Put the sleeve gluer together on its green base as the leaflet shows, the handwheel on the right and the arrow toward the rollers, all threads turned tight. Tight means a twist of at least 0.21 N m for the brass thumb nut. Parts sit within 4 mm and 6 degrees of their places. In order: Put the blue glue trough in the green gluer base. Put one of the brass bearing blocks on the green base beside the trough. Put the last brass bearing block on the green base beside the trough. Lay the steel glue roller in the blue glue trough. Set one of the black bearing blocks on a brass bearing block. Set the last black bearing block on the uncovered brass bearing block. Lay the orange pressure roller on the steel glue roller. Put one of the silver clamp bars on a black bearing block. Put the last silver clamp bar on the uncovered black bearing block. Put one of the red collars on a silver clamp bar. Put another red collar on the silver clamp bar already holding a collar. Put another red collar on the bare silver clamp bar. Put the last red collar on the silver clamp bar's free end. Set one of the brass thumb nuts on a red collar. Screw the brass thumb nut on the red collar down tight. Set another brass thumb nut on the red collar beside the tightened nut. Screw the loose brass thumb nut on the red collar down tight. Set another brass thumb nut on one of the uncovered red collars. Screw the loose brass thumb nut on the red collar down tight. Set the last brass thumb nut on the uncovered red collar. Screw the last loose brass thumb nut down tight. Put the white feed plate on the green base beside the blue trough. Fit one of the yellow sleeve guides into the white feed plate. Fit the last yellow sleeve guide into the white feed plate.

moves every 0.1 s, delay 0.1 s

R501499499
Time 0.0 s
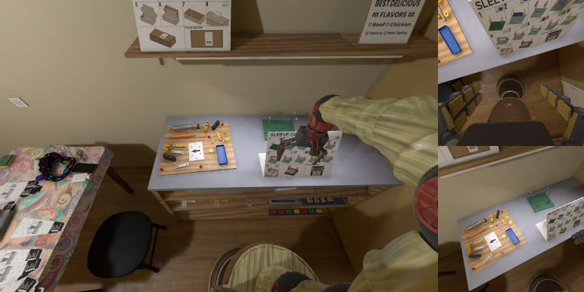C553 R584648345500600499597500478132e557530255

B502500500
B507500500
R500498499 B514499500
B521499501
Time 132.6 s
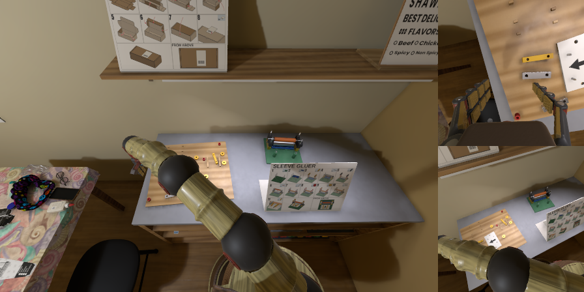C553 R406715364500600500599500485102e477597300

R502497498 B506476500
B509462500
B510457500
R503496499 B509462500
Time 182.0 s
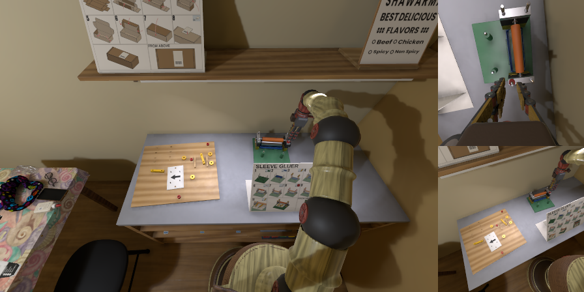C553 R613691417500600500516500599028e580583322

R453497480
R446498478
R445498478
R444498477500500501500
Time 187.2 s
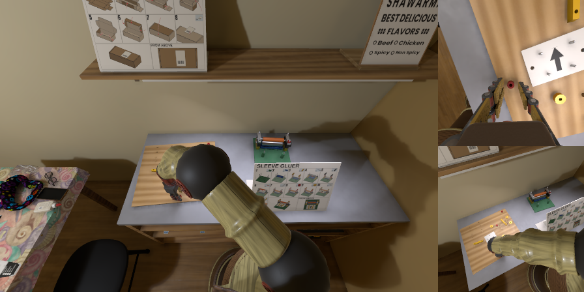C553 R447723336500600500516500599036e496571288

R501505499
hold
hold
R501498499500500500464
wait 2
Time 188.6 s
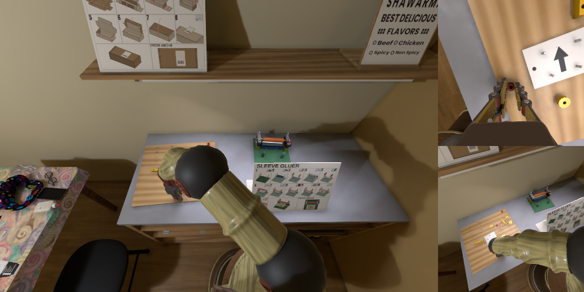C553 R447726336500600500516500599017e494573289

R501473499
R501461499
R503460499
R509464504
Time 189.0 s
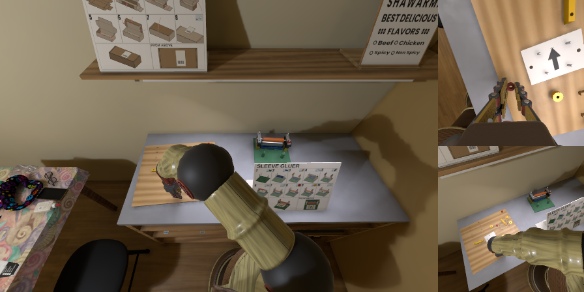C553 R447717336500600500516500599017e498568286

R518473509
R528482516
R536487521
R545490524501500499500
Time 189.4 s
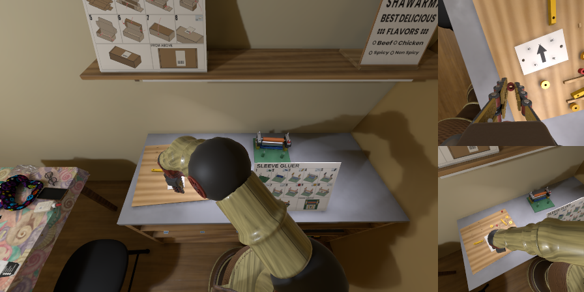C553 R453706340499600500516500599017e504561285

R549490526
R551489528
R551489528
R551489529501500499500
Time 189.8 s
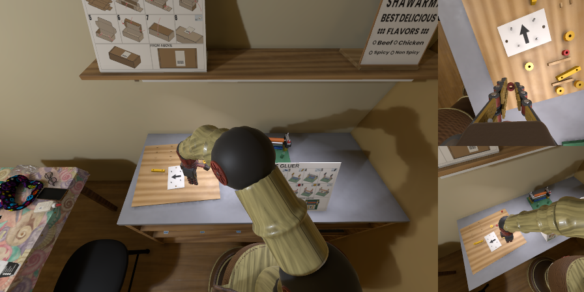C553 R472702350500600500516500599017e514557288

R551490528
R551489528
R551489528501500499500
R551489529
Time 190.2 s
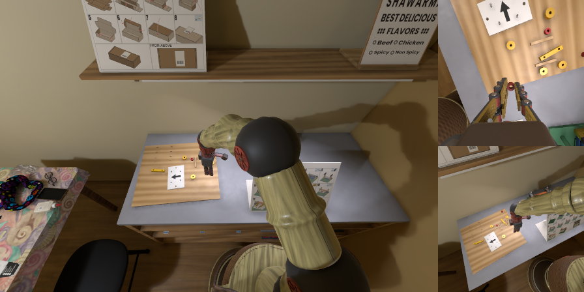C553 R492699362500600500516500599016e525556292

R551489529
R551489528501500499500
R551490528
R551490528502499499500
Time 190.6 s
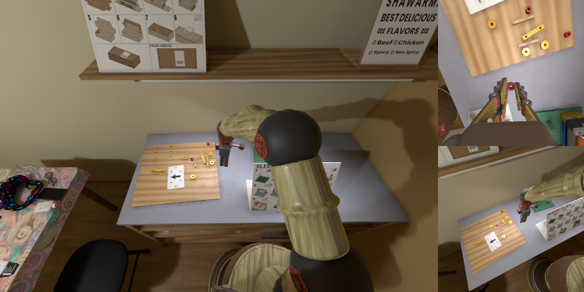C553 R513695374500600501516499599016e534555296

R551491528
R551492528501500499500
R551493528
R551494529501500499500
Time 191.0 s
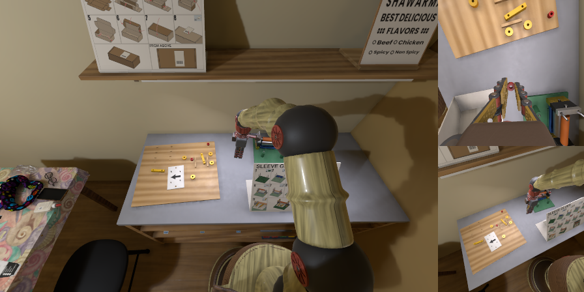C553 R533692386500600502515498599016e543557301

R552495529
R552496528
R551496528
R551497528501500499500
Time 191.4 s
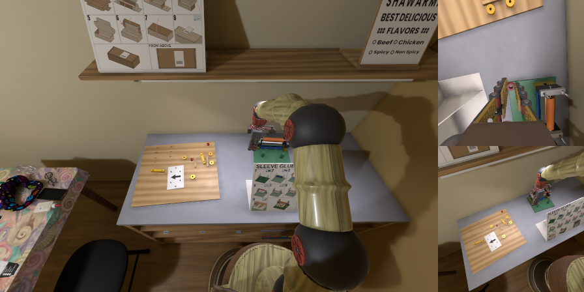C553 R554691397500600502515498599016e552562307

R551498529
R551498528
R552498528502500499500
R552498528
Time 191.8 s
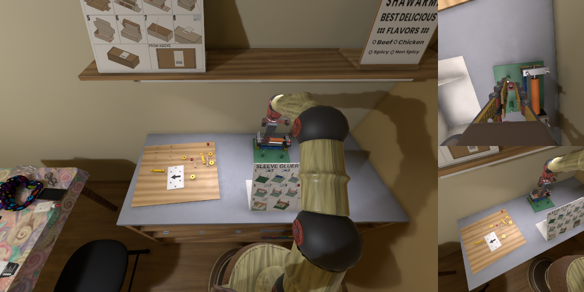C553 R574691409500600502515498599016e562569315

R551498528
R549498527
R546498525
R541498522501500499500
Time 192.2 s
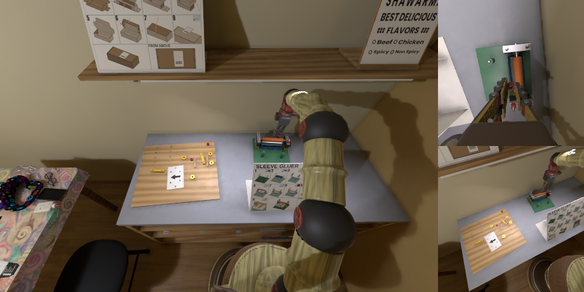C553 R594690421500600503515497599016e572580323

R536498519
R529498515
R524498512
R517498508
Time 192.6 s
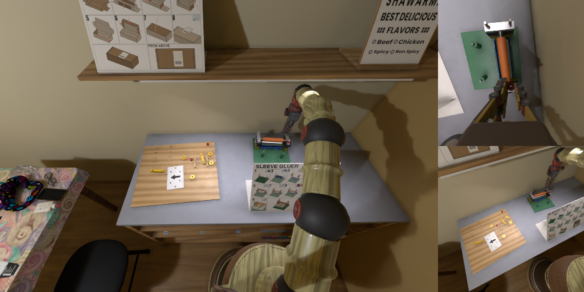C553 R609691429501600503515497599016e579592328

R511498505
hold
R501498499
hold
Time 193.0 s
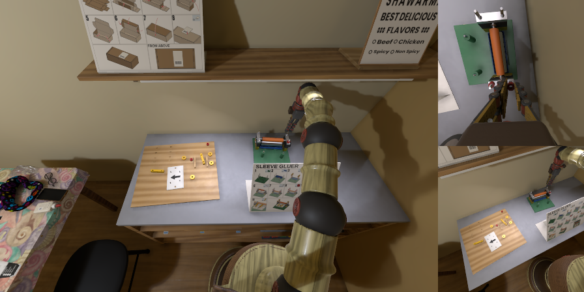C553 R614691432501600504515496599016e582598330

R500498498
hold
hold
hold
R499499497
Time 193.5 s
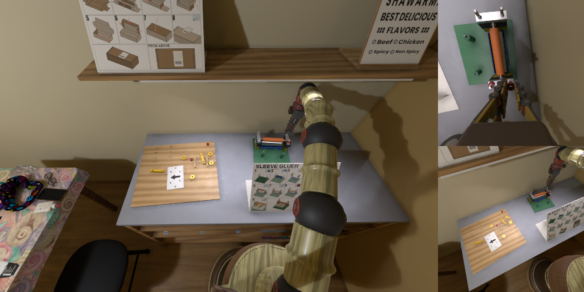C553 R615691432501600504515496599016e582598331

hold
hold
hold
hold
hold
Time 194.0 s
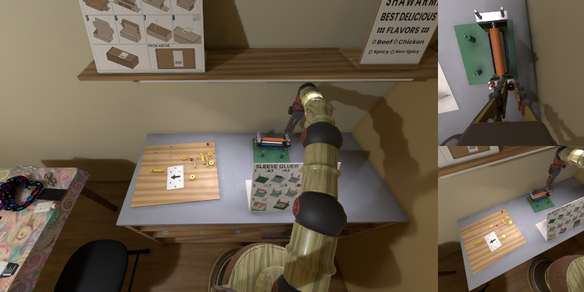C553 R614691432501600504515496599016e582597330

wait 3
R500498498
hold
hold
R505502498
R509506497
R508508497
R503507498501500500500
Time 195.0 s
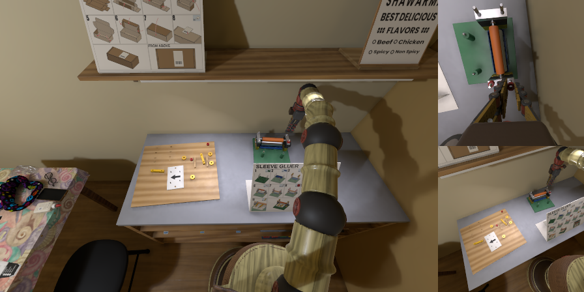C553 R616692432501600504515496599016e583599331

R500506498
R499506498
R499505498
R500505498
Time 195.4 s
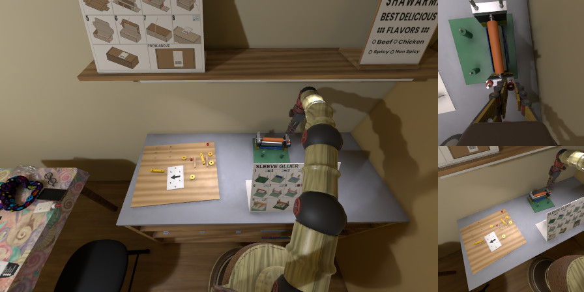C553 R617696432501600504515496599016e583600331

R500503498
hold
hold
hold
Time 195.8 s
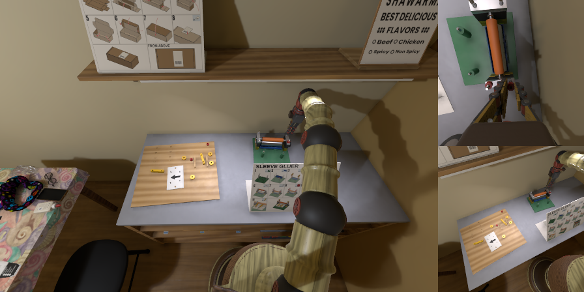C553 R617698432501600504515496599016e583601331

hold
R499502497
R499505496
R499508496
R499508496499500501500
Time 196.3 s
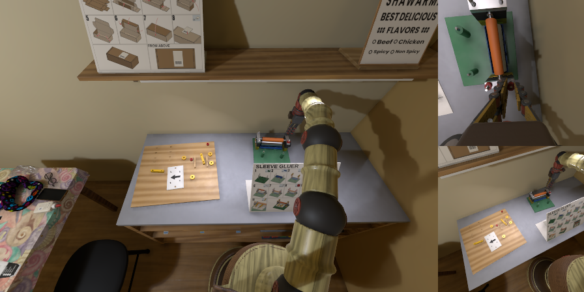C553 R617699432501600505515495599016e583600331

R500509498496500501500
R500508499495500502500
R500508499496500501500
R500505498
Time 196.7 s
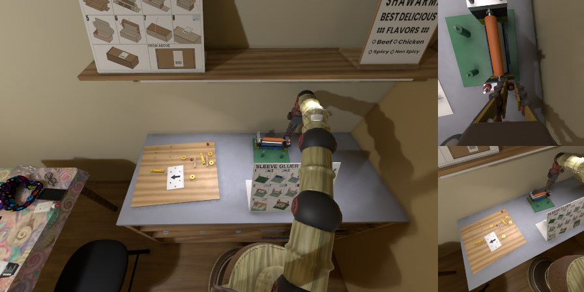C553 R617703432499600500515500599016e584607333

hold
R500500497500500500500
R500500498
hold
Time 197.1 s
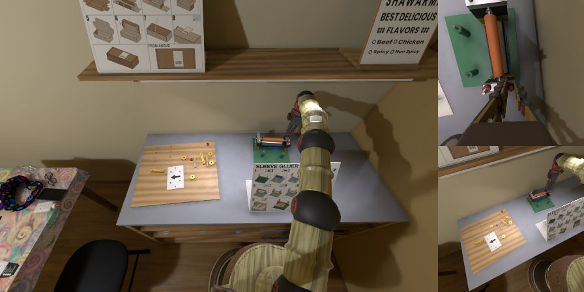C553 R617704432500600500515501599016e584610334

R500500498500500500511
hold
hold
hold
hold
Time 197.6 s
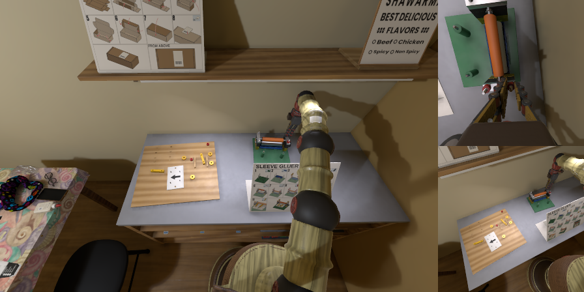C553 R617704432499600499515501599019e584610335

hold
hold
hold
R500486498
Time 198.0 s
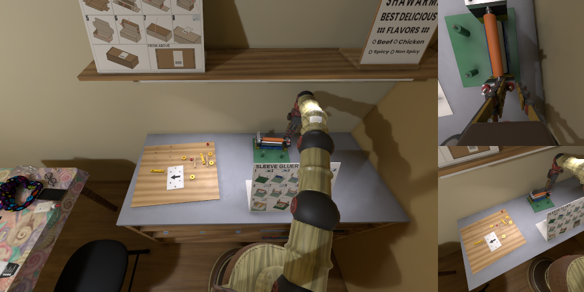C553 R617704432499600499515501599027e584610334

R499474498
R498464498
R494467495500500500509
R487476493
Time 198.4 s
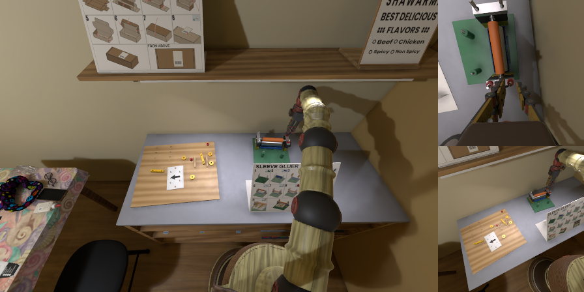C553 R617695432499600499515501599027e584606333

R477485490
R465493486
R455496483
R448498481
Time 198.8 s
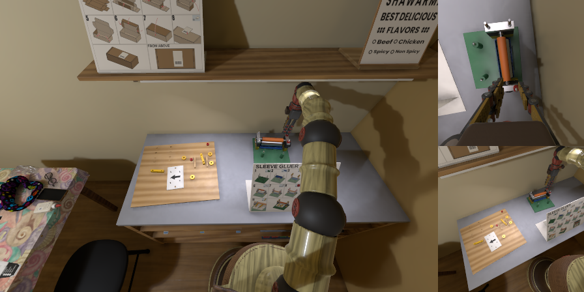C553 R606690428500600499515501599036e579595330

R446498480
R445498480
R445499480500500501500
R445499480
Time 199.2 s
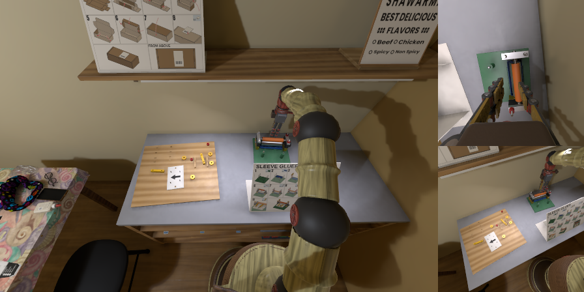C553 R584690421500600500515500599036e568581325

R446498480
R445498480
R445498480
R446499480
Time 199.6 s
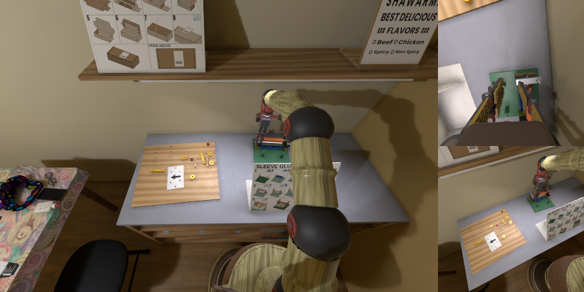C553 R562690414500600500515500599036e557573319

R446498480
R445500483
R444502488
R444506495
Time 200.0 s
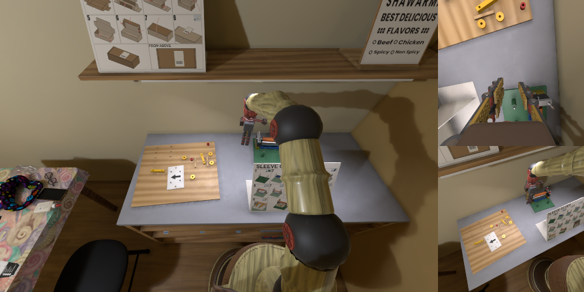C553 R539690407500600500515500599036e547568315

R444509501
R446513509
R449515515
R452518521
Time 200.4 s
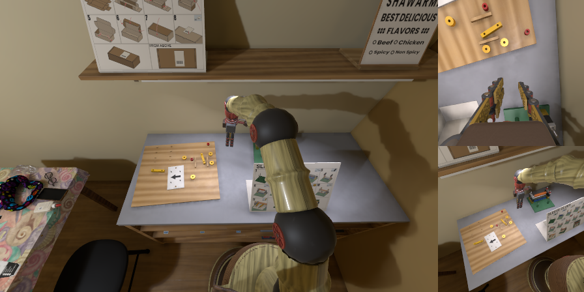C553 R517695410500600499515501599036e536572317

R455520525
R458520527
R462519526
R467516524
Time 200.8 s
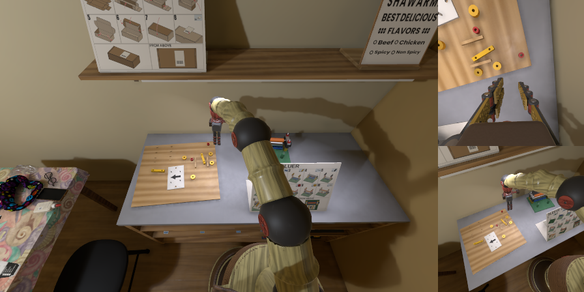C553 R499704420500600499515501599036e526588326

R471514520
R477511516
R481508512
R488505509
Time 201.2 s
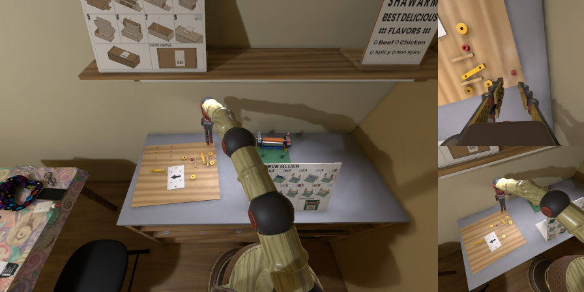C553 R487710428500600499515501599036e519604332

R492503505
R497500502
R499499499501500500500
hold
